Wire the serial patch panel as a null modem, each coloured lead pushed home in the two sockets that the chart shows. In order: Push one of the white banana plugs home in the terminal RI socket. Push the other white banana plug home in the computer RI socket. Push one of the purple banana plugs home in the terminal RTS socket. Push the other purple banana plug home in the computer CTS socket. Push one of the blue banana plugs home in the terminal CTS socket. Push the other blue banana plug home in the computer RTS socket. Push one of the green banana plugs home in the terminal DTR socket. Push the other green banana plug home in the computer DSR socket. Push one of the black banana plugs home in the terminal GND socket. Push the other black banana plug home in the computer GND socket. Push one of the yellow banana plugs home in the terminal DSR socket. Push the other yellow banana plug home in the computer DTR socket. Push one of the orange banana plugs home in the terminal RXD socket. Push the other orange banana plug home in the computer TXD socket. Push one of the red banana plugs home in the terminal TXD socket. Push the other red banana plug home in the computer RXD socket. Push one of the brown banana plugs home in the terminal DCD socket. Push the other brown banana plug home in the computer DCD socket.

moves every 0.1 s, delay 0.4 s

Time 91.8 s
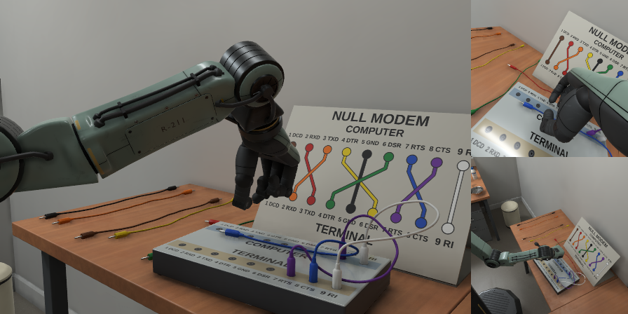C510 R507555442479597513554500584007t522537629i524575631m508552590r487549580e428523383

hold
R495509504499499498500
R490517509498497497500
R488520510498497497500
R490519508499498497500
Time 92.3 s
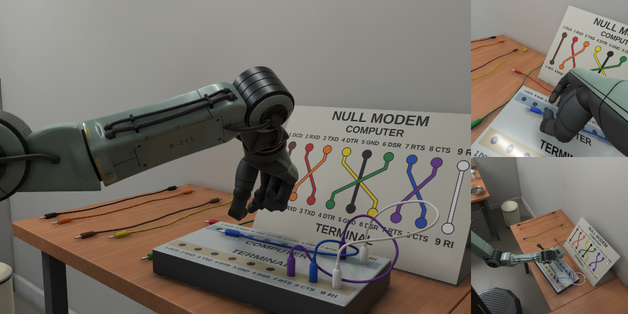C510 R506559446471594518554500584007t522537629i524575631m508552590r487549580e429522383

R493517505499499498500
R498513502
R499507500
hold
Rt500502500i501496500
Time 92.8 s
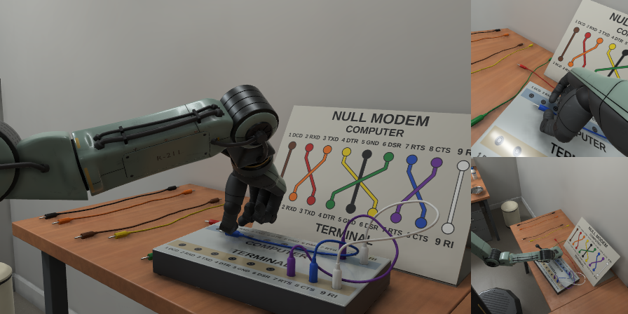C510 R501568450475596515551500586007t522537629i524575631m508552590r487549580e424524384

Rt500503500i501495500
Ri499500500
Ri499503500
Rt499502501
hold
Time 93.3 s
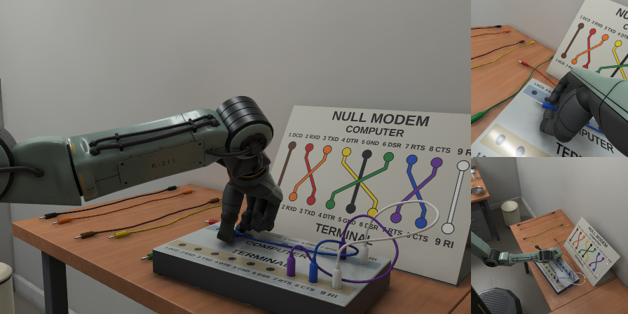C510 R501571450476596514551500586006t522538628i524575631m508552590r487549580e423525384

Rt500503500
Rt500503500
R500502501t500503500
hold
Rt499502501
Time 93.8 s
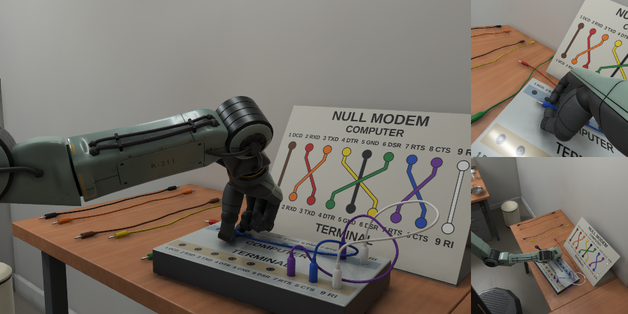C510 R501571450476596514551500586003t522542628i524575630m508552590r487549580e423525384

hold
Rt500502500
Rt500502500
Rt500502500
Rt500499500
Rt500503498i501494498m500500498r500500499
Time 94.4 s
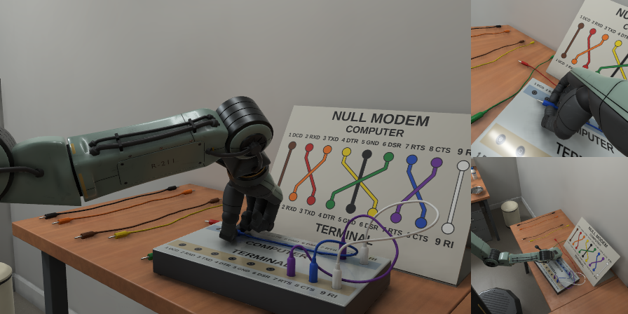C510 R501571450476596514551500586000t523546628i524575630m508552590r487549580e423525384

Rt501509495i502488495m500499496r500500496
Rt502515492i503484492
Ri503487493m500500496r500500496
Rt502515492i502487494m500500496r500500497
Rm500500496r500500497
Rt502515492m500500496r500500497
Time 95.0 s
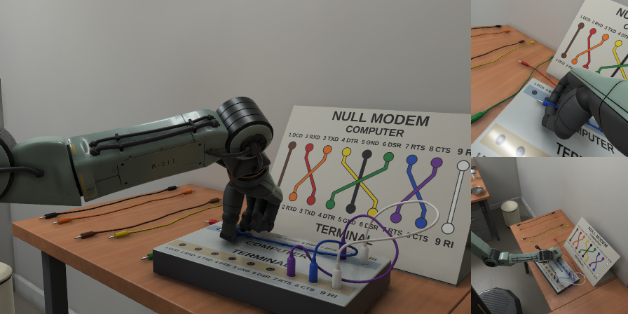C510 R501571450476596514551500586000t523547627i524572629m508552588r487549578e423525384

Rm500500496r500501497
hold
R500494499500499498500m500500497r500501497
R501481499499498494500
R505472496497497488500t502511494i502489495m500501497r500501497
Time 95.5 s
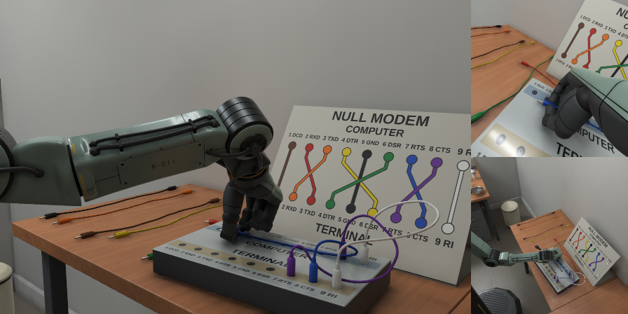C510 R501571450476596514551500586000t523548627i524571629m508552582r487549573e423525384

R510471490495496481500t501508496i501492496
R515473486494495478500t502509494i502491495m500502498r500501498
R518476485493494477500t502511493i502489494r500501499
R519478484493494476500t502513492i502487493
R519479484494494476500t502515491i503486492
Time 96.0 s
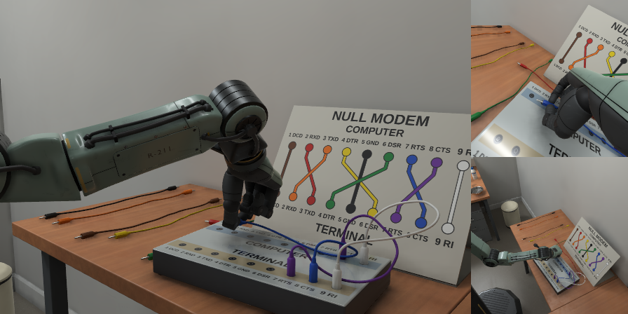C510 R502564449485598512548497587000t523548628i524572630m508552577r487550569e421526384

R518479483494494476500
R518479483494494476500t502516491i503485492
R519480484493494475500t502512494i502488495
R520481484493494475500t501510495i501490496
R520481483494494476500i502489495
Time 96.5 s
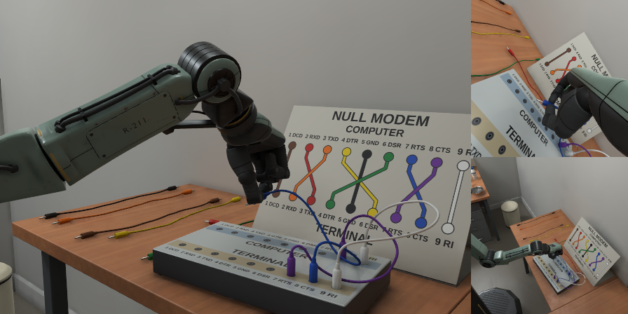C510 R514550440529596501535489593000t523548628i524572630m508554575r487551567e416529382

R519481482494494476500t502512493i502488494
R523483480494494476500t501509495i501492496
R530487477494495477500i501491495
R538492473495495479500t502512493i502489494
R546499469496496482500t502513492i502487493
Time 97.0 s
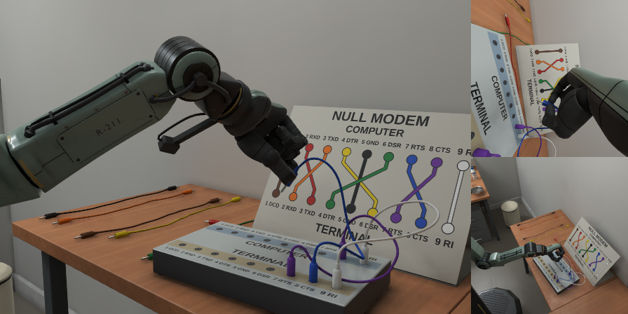C510 R527538431570572496518488598000t523548628i524571630m508554575r487551567e410531378

R540508476496497486500t503515491i503486492
R520519496497498489500t503516491i503485492
R497527517498498492500
R475529532
R466532535t502514491i502486492
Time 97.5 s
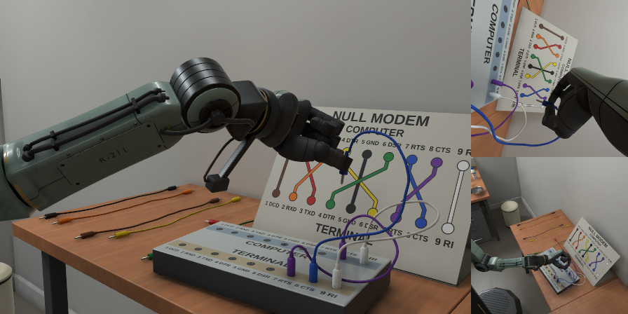C510 R546531417593538499504494600000t523548628i524571630m508554575r487551567e413530374

R471539527t502513492i502488493
R480542517t501508495i501492496m500500499r500501499
R489534509t501506497i501494497r500501500
R495522504t501508496i501492496m500501500
R498509501t502510494i502490495m500500501
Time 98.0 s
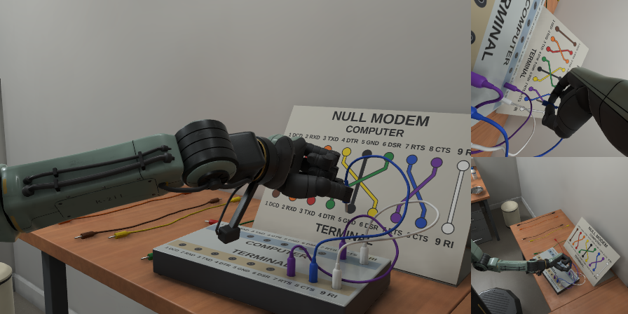C510 R544544426596527500501497600000t523548628i524572630m508554575r487551567e407532375

Rt501507497i501494497
hold
hold
R501502499500500503500t501507496
R501505497500501504500
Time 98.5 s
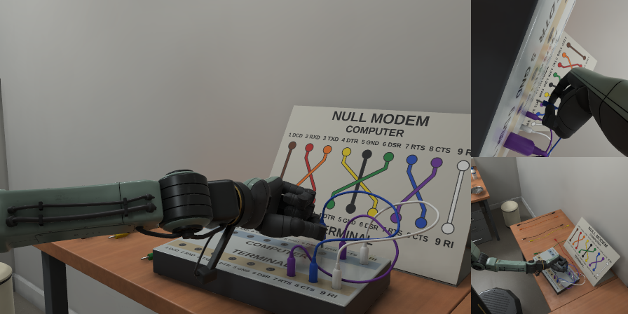C510 R538559430596526500501497600000t523548628i524571630m508555575r487552567e402534375

R501507498500501503500
R500507500
R500504500
hold
hold
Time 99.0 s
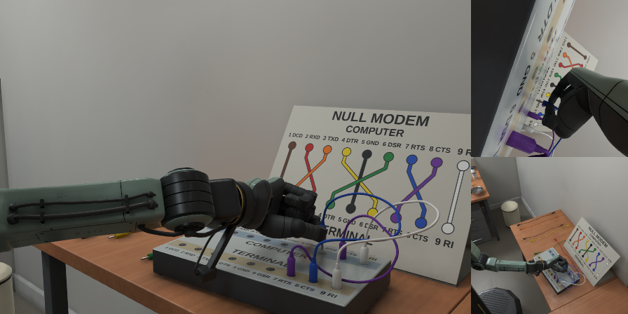C510 R538561430595530500501497600000t523548628i524572631m508554576r487552567e402533375

R500505500
R500509500t502508495i502492496r500499500
R500508500t503510494i502490495
Rt502508496i501492496
R499501500t501503499i500497499r500501500
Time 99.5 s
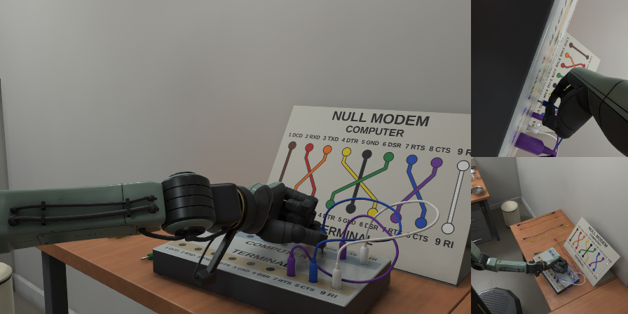C510 R538563430595531500502497600000t522548628i524572631m508554576r487552567e403533375

R499500501t500499500i500501500r500501500
R500500501
Rt500499500i500502500
Rt500499500
Rt500496500i499503500
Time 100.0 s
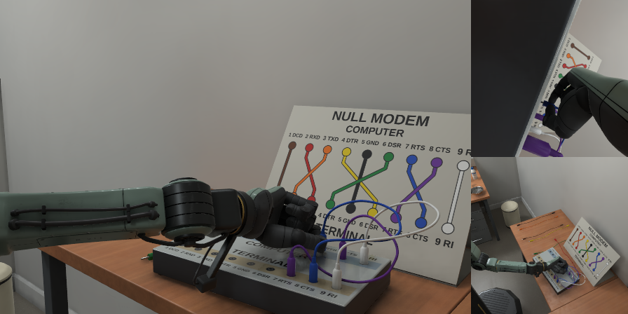C510 R538564429595531500502496600000t522548628i524572630m508554576r487552567e403533375

Rt500491500i499504500m500499505r500498504
Ri500502500m500499507r500497507
Rm500500507r500497509
R500498500i500498500m500500507r500498508
R500493501m500500507r500499506
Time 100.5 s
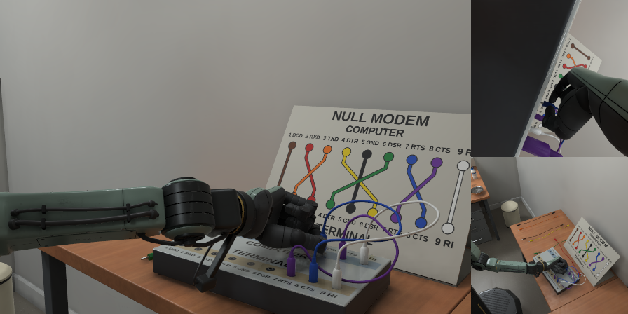C510 R538564430595531500502497600001t522545628i524575631m508554576r487552567e403533375

R500489502t500502501m500499506
R499488502t501500500
R499489502t501504499i501496498m499500500r500500499
R500494501t501500500i500498500m500500501r500500501
Rt500501499i500498499m500500501r500500501
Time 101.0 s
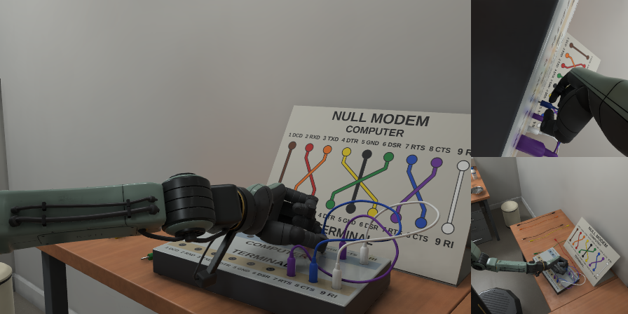C510 R538562430595531500502497600007t522538628i524575631m508553587r487548579e403533375

R500499500t501505498i501495498m500500498r500500498
Rt499501501i500498501m500501500r500500501
Rt499503501i500497501m500500501r500500501
Rt499502502i500497502m500500502r500500501
Rt500503500i501495500
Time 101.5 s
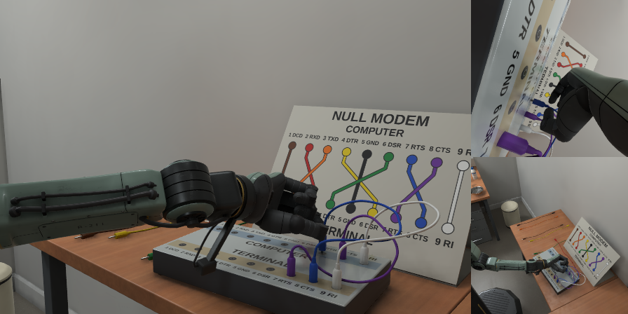C510 R538559431595531500502497600004t523540628i524573630m508552590r487548580e403533375

Rt500504500i500495500
Rt500504500i500495500
Rt500504500i500496500
R500501500t500504500
R500502500t500504500i501496499
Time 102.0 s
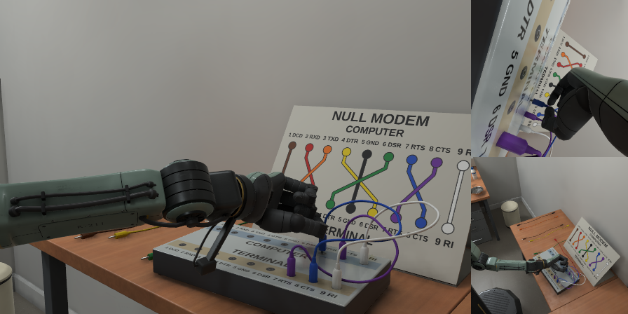C510 R538559431595531500502497600000t522544629i525567631m508552590r487548580e403533375

R500504500t500505499i501495498
R500508500t500505499
R500513500t501504497i501495497m500500499
R499516500t502511494i502489493m500500497r500500497
R498516500t504517489i504483488m500499496r500500496
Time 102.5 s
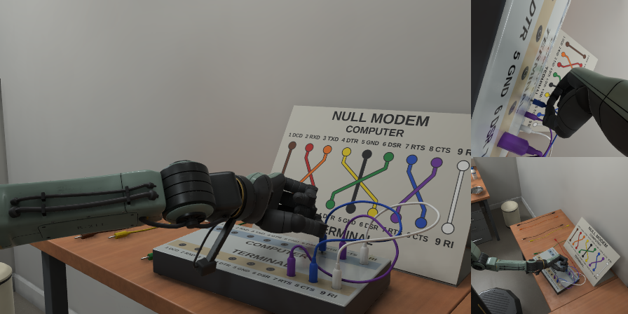C510 R538559431595531500502496600000t522548630i525564632m508552590r487548579e403533375

Rt504518489i504482488m500500496
R500510500m500500496r500500497
Rm500500496r500500497
Rm500500496r500500497
R500509500r500500497
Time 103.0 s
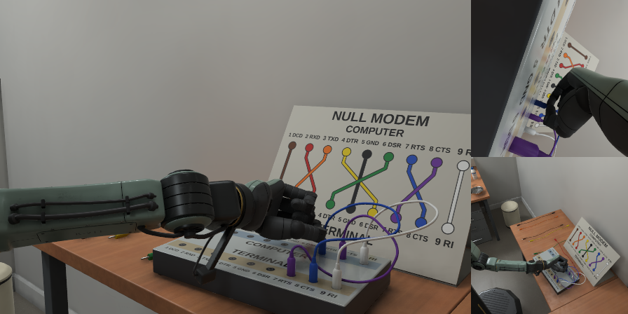C510 R538561431595530500502496600000t521549629i525564632m508552587r487548576e403533375

R500504500t503511492i503488491m500500501r500500501
R500499500t502499497i501500496m500500503r500500505
R500499500t501491500i499509499r500500507
R500499501t501498501i500501500m500500503r500500506
R496497501t501496502i499504502m500500503
